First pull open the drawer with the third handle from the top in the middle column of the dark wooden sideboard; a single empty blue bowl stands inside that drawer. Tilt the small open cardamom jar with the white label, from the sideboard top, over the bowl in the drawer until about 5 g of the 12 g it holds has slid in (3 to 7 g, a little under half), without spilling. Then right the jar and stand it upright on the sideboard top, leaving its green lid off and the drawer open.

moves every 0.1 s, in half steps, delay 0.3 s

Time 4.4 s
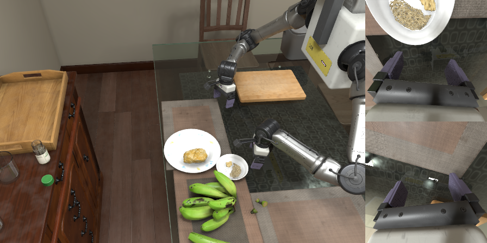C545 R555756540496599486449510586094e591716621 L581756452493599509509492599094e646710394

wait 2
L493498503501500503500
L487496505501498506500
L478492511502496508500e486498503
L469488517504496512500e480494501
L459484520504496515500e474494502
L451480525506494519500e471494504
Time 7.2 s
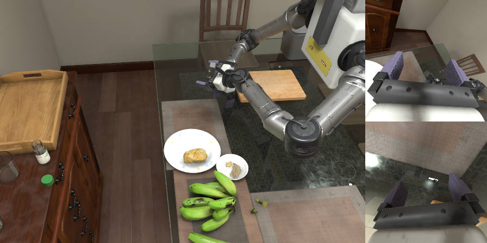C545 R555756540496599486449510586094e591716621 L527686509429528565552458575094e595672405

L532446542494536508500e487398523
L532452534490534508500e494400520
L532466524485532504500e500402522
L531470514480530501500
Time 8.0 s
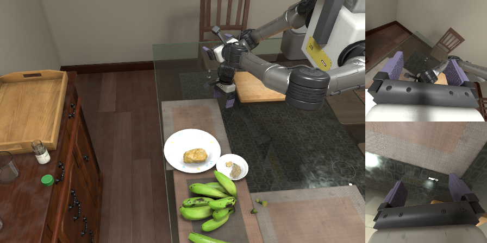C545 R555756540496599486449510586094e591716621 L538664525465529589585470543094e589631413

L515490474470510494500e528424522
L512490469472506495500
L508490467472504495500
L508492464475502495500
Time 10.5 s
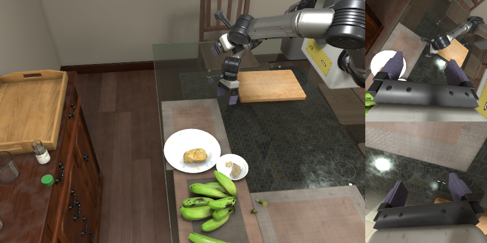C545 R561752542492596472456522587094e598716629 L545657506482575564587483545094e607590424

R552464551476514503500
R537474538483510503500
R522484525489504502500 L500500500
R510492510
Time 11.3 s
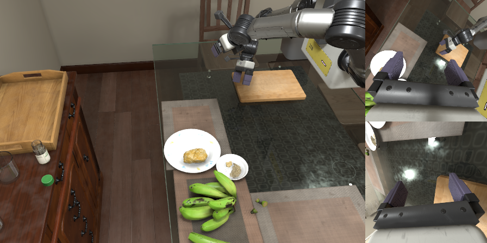C545 R578740558481582446470547583094e621702657 L545657507482575564587483545094e607590424

B503500502
B509500506
B517500511
B525500515
B532500519
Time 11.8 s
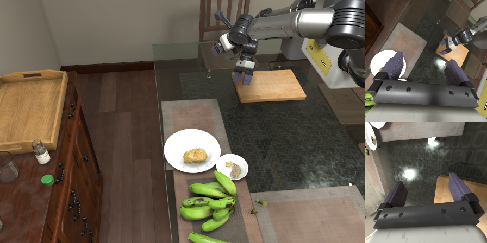C545 R578740558482582446470547583094e621702657 L545657506482575564587483545094e607590424

B538499523
B544498527
B550497531
B555496534
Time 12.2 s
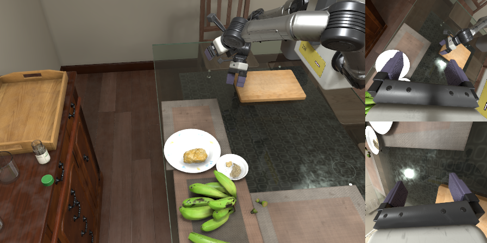C545 R567740553484582445466547581094e606702654 L537657500479575563585483549094e602590421

B560494537
B565492539
B569490541
B571488543
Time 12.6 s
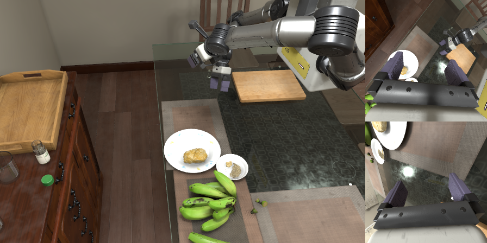C545 R549740545488582444461547579094e576702647 L522657490475575561582483555094e591590414

B572485544
R502500501 B573482545
B574479545
B573477545
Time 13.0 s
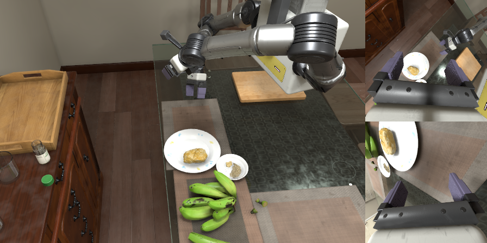C545 R515740528495582443451547573094e534702635 L496657470467575557574483565094e576590406

B571475545
B568474543
B565473542
B561472540
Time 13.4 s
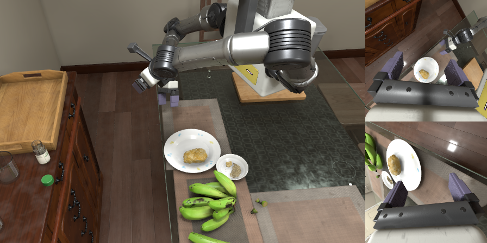C545 R484740512502582443442547566094e488702620 L472657452460575553565483574094e560590398

B556472538
B551473535
B546474532
B540475529
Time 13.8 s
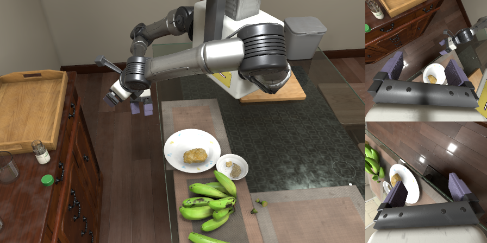C545 R455740497509582444434547558094e447702605 L451657436454575547555483581094e545590393

B534478525
B528482521
B523485517
B517488512
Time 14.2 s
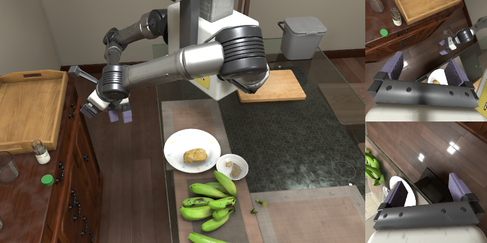C545 R435740485515582445429547552094e416702592 L437657424450575543547483586094e534590390

B510492508
B505496504
hold
hold
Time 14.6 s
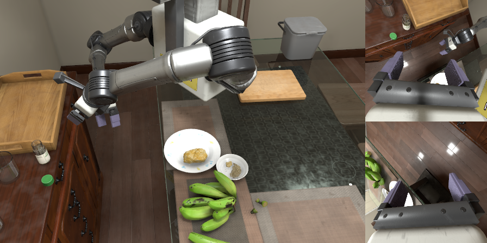C545 R424740479517582446426547548094e400702585 L429657418447575540543483589094e528590389

hold
hold
hold
hold
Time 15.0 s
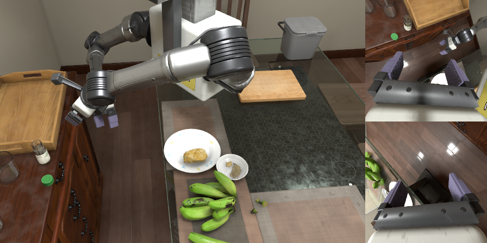C545 R423740478518582446426548548094e398702584 L428657417447575540542483589094e527590389

R500502500 L500502500
R500510500e500510500 L500510500e500510500
R500524500e500524500 L500524500e500524500
R500538500e500538500 L500538500e500538500
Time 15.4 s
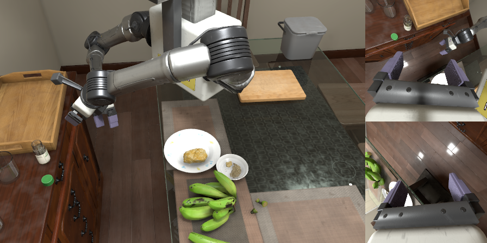C545 R423740479518582446426547548094e398702584 L428657418447575540542483589094e527590389

R500548500e502544501 L500548500e498546499
R500554500e503548499 L500554500e497548498
R500550500e502546501 L500550500e498546499
R500548500e500544500 L500548500e500546500
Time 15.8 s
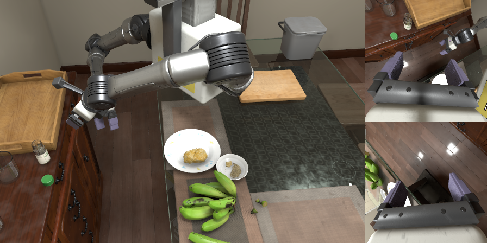C545 R423745479518582446426547548094e398707584 L428662417447575540542483589094e527594389

R500544500e500544500 L500544500e500544500
R500540500e500542500 L500540500e502542501
R500540500e500542500 L500538500e502542501
R500544500e500544500 L500544500e500544500
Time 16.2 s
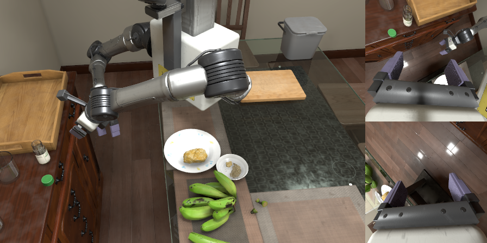C545 R423755478518582446426548548094e399716584 L428672417447575540542483589094e527604389

R500546500e500544500 L500546500e500544500
R500544500e500544500 L500544500e500544500
R500542500e500544500 L500542500e500544500
R500540500e500542500 L500540500e502544501
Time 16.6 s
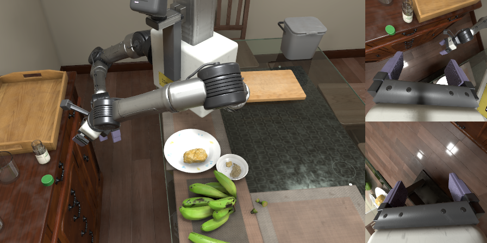C545 R423764478518582446426547548094e399725584 L428681417447575540542483589094e527613389

R500540500e500542500 L500540500e502542501
R500536500e497540501 L500536500e503540502
R500524500e497532501 L500524500e503532502
R500512500 L500512500e503516502
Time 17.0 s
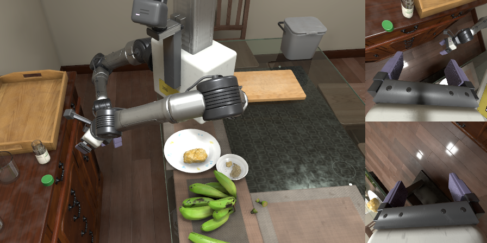C545 R423773478518582446426548548094e399734584 L428690418447575540542483589094e527622389

hold
R500500500
hold
hold
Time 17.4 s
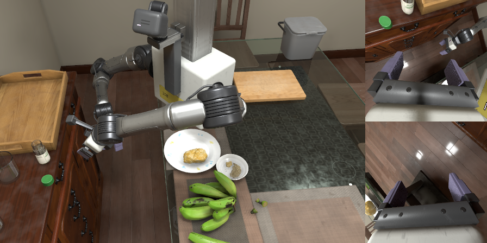C545 R423778479518582446426547548094e398741584 L428695418447575540542483589094e527628389

R498506496502500504500
R494510491504498508495 L500500500
R491518482507496515500
R487528476511496522490
R483536469514494529500
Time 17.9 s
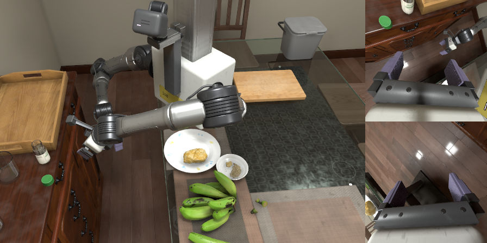C545 R423779479517583446426546548094e398741583 L428695418447575540542483589094e527628389

R482538463516492533484
R480540462517492536500
R480540462517494536495
R479538464518494534500
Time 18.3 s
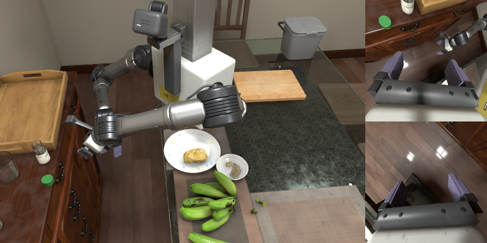C545 R421783475508587451420535548091e399747575 L428695418447575540542483589094e527628389

R479538464518494534495
R477538462517492536500
R479538464517492536494
R481536465518494534500
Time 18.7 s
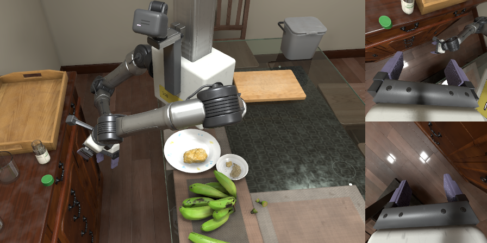C545 R416792466486592463411505546073e400755561 L428695418447575540542483589094e527628389

R480536462518494534495
R480536462515492535500
R480536462515492535495
R479534464518492534500
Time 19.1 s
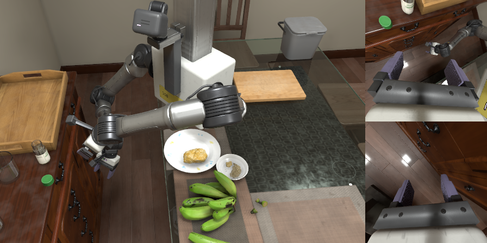C545 R413799459467590472411480541062e401759548 L428695418447575540542483589094e527628389

R480534462518494534495e522514440
R480534462517494536500
R483536461515492535495
R483534461516492533500
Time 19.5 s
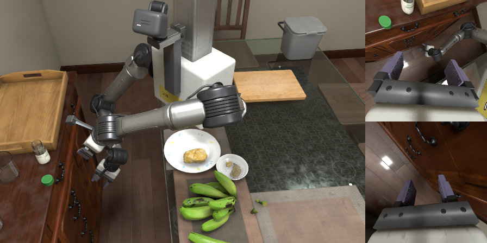C545 R408806451447582479417454532052e404762535 L428695418447575540542483589094e527628389

R480532462516492533494
R481532460518492534500
R481534460517492536495
R484534460518494534500
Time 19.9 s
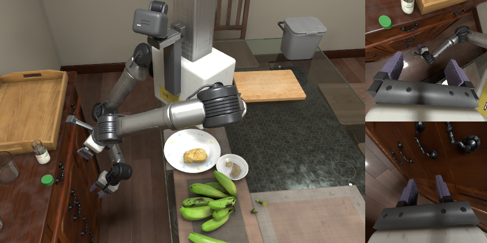C545 R404815442427567486432430520042e409764523 L428695418447575540542483589094e527628389

R485534463516494533496
R486530464514492529500
R487526469513492526500
R492518480509496518500
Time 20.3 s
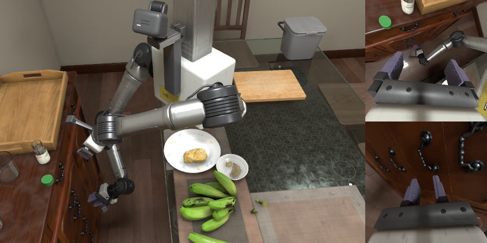C545 R400822434413548489452413507031e416764509 L428695418447575540542483589094e527628389

R496512488505498511500
hold
R498502499
R500500500500500500500
